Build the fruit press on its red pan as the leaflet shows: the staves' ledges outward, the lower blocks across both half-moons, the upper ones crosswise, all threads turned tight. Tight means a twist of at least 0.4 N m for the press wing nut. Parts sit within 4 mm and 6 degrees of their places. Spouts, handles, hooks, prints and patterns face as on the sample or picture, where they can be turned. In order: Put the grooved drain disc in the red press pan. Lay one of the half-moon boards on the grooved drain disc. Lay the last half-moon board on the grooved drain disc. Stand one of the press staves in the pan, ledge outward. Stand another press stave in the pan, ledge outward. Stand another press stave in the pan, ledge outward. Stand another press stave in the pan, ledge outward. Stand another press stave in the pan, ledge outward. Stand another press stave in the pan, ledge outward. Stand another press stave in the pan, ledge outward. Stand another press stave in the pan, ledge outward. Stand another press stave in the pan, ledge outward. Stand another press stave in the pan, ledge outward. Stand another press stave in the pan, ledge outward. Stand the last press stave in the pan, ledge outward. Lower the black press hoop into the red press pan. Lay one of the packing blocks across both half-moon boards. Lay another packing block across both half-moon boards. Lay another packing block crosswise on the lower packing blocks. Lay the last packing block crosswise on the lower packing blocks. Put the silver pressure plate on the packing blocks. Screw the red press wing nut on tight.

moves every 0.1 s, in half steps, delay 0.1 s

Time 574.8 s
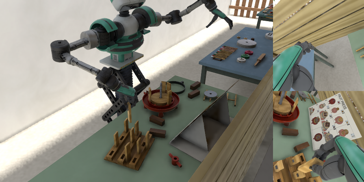C531 R492672504504600498593497538005t515535624i524555626m506556625r490542556l478542551e403613540 L642625661500600500405500531096t515532611i521375611m504375613r488374608l470378588e576621728

R560504568500444498500
R553510561498444498500
R556518564498446498500
R565524573498446498500
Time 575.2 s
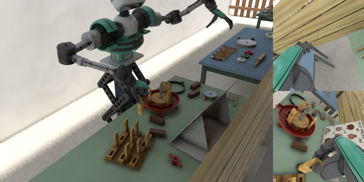C531 R502673517505600498574497567005t515535624i524555626m506556625r490542556l478542551e411614535 L642625661500600500405500531096t515532611i521375611m504375613r488374608l470378588e576621728

R570526580500446498500e582506467
R572528583500446498500
R572526581498446498500
R570528582498446498500
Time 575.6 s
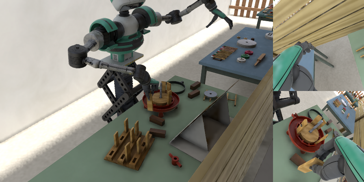C531 R518679535507600501538497593005t515535624i524555626m506556625r490542556l478542551e433617528 L642625661500600500405500531096t515532611i521375611m504375613r488374608l470378588e575621728

R568526580500446498500e607514489
R566528578500448498500e610514498 Le500496502
R558526566500452498500e598516506
R546524554500458498500e581518511
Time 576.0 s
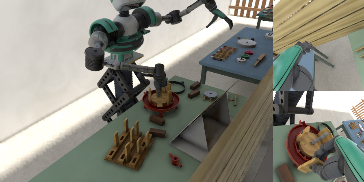C531 R531684549507600503505497600005t515535624i524555626m506556625r490542556l478542551e450619526 L642625661500600500405500532096t515532611i521375611m504375613r488374608l470378588e575621728

R530518537500470498500e561510510
R519514523500480498500
R509506510500490498500
hold
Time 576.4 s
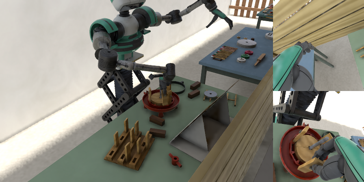C531 R538689558507600505480497598005t515535624i524555626m506556625r490542556l478542551e464622529 L642625661500600500405500531096t515532611i521375611m504375613r488374608l470378588e575620728

hold
hold
hold
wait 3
R497502506500502500500
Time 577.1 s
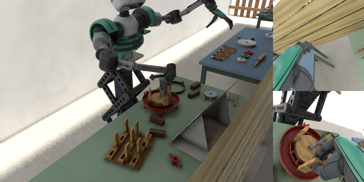C531 R539689558508600505480497598005t515535624i524555626m506556625r490542556l478542551e464622529 L642625661500600500405500531096t515532611i521375611m504375613r488374608l470378588e575620728

R494506513500504500500
R493510519500506500500
R494512521500506500500
R494510521500506500500
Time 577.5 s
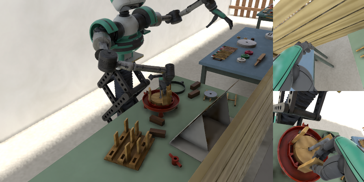C531 R537691562508600505483497599005t515535624i524555626m506556625r490542556l478542551e462623528 L642625661500600500405500531096t515532611i521375611m504375613r488374608l470378588e575620728

R495510515
R496510510500502500500
R499510504
R498506500
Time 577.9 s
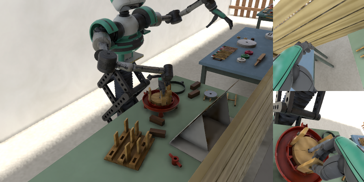C531 R537693564508600505485497599005t515535624i524555626m506556625r490542556l478542551e462624528 L642625661500600500405500531096t515532611i521375611m504375613r488374608l470378588e575620728

R496504499
R494500499
R494500499
R496502499
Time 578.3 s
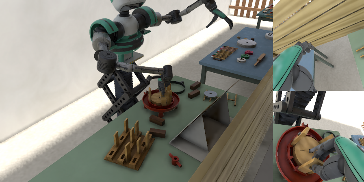C531 R536694564508600505485497599005t515535624i524555626m506556625r490542556l478542551e461624528 L642625661500600500405500531096t515532611i521375611m504375613r488374608l470378588e575620728

R500506498500500502500
R507506497499500506500
R511504496499500508500
R513504496499500508500
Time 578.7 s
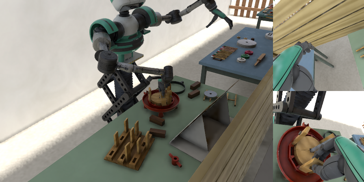C531 R537695563506600504485497599005t515535624i524555626m506556625r490542556l478542551e462624528 L642625661500600500405500531096t515532611i521375611m504375613r488374608l470378588e575620728

R511504498499500508500
R508506501499502508500
R504510503497502506500
R503510505497500506500
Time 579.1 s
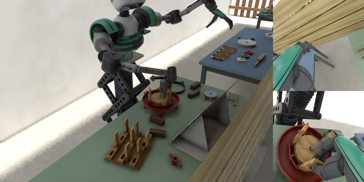C531 R539696563500600503486497599005t515535624i524555626m506556625r490542556l478542551e467625530 L642625661500600500405500531096t515532611i521375611m504375613r488374608l470378588e575620728

R503508507
R503504505500500502500
R500504502
hold
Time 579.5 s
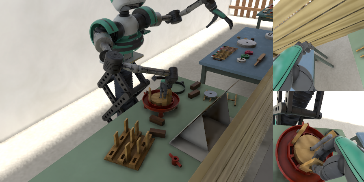C531 R539697564498600503486497599005t515535624i524555626m506556625r490542556l478542551e469625531 L642625661500600500405500531096t515532611i521375611m504375613r488374608l470378588e575620728

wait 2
Rt502513496i499493498m500495498
Rt500499500i500499500m500499500
Ri500501500m500501500
Rt500499500i499502500m500502500
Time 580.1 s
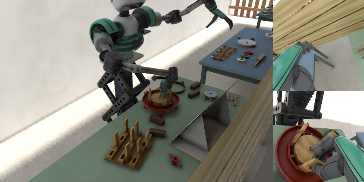C531 R539697564498600503486497599007t515534624i524555626m506556625r490542556l478542551e469625531 L642625661500600500405500531096t515532611i521375611m504375613r488374608l470378588e575620728

Rt500499500i500503500m500503500
Rt500498500i500503500m500503500
Rt500492500i500510500m500508500r500500503l500499503
Rt501492500i500511500m500510500r500499504
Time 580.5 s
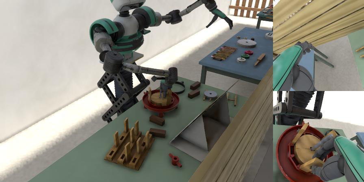C531 R539698564498600503486497599013t514531625i524559626m506560625r490542556l478542551e469626531 L642625661500600500405500531096t515532611i521375611m504375613r488374608l470378588e575620728

Rr500497505l501498506
Rr500499505
Rr500500504l500500503
Rr500501503l500500502
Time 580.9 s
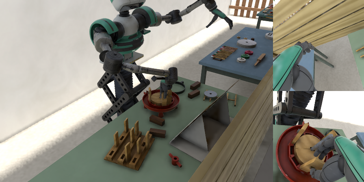C531 R539698564498600503486497599029t515524624i524569626m506569625r490540562l479539556e469626531 L642625661500600500405500531096t515532611i521375611m504375613r488374608l470378588e575620728

R500492500r500500502l500500502
R500478500r500500502
R500460500e497478495
R500444500r500500501e495472495
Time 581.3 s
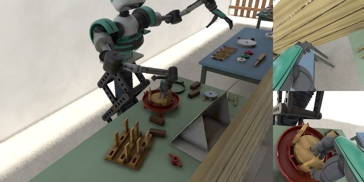C531 R539695564498600503486497599030t515524624i524569626m506569625r490540565l478539559e468624530 L642625661500600500405500531096t515532611i521375611m504375613r488374608l470378588e575620728

R495448491500508500500e483472491
R488466474500524500500
R477486452500538500500
R470492432500548500500
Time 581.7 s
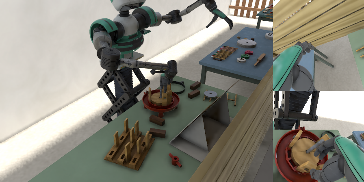C531 R538686561498600503497497600030t515524624i524569626m506569625r490540566l478539559e461620528 L643626661500600500405500531096t515532611i521375611m504375613r488374608l470378588e575620728

R464500421502554500500
R463506417502554500500
R462510413500554500500e423494500
R462512411498554500500e424490504
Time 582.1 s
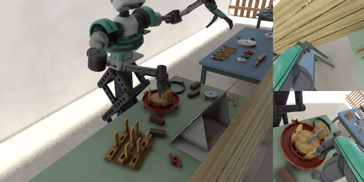C531 R531686544499600504534497594030t515524624i524569626m506569625r490540566l478539559e444619526 L642625661500600500405500532096t515532611i521375611m504375613r488374608l470378588e575620728

R462512411498556500500e434492506
R462512413500554500500
R462510413500554500500
R460512412500554500500
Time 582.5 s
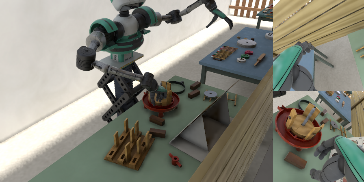C531 R523689526501600503567497574030t515524624i524569626m506569625r490540566l478539559e431618528 L642625661500600500405500531096t515532611i521375611m504375613r488374608l470378588e575620728

R460514412498556500500
R462512413498556500500
R462510413498554500500
R460510412500554500500
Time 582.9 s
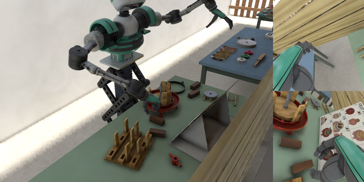C531 R515691510502600502589497546030t515524624i524569626m506569625r490540566l478539559e424618530 L642625661500600500405500531096t515532611i521375611m504375613r488374608l470378588e575620728

R462512413500554500500
R461514415498554500500
R461512415498554500500
R463514419498554500500
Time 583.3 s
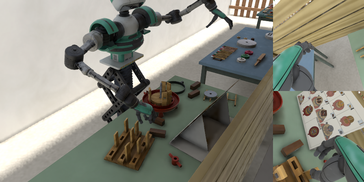C531 R506694490502600501600498504030t515524624i524569626m506569625r490540566l478539559e418618532 L642625661500600500405500531096t515532611i521375611m504375613r488374608l470378588e575620728

R467516428498552500500
R471516441498546500500
R479514454500536500500e502494498
R488512472500524500500
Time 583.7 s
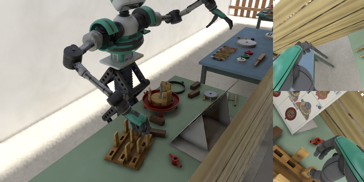C531 R500697475503600500595497469030t515524624i524569626m506569625r490540566l478539559e418618532 L642625661500600500405500531096t515532611i521375611m504375613r488374608l470378588e575620728

R496506485498514500500
R497504495
hold
hold
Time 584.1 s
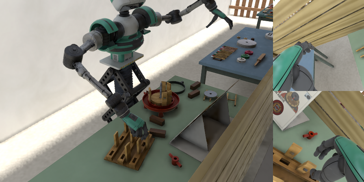C531 R499699472503600499592497461030t515524625i524569626m506569625r490540566l478539559e418618532 L642625661500600500405500531096t515532611i521375611m504375613r488374608l470378588e575620728

hold
R500510502
R500522502502500502500
R500530502
R500532500
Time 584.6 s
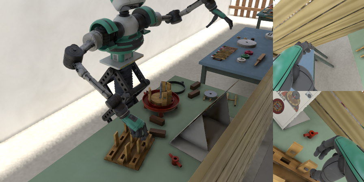C531 R498702473502600500592498461030t515524624i524569626m506569625r490540566l478539559e419619532 L642625661500600500405500531096t515532611i521375611m504375613r488374608l470378588e575620728

R500530500
R500526500
hold
R500504500
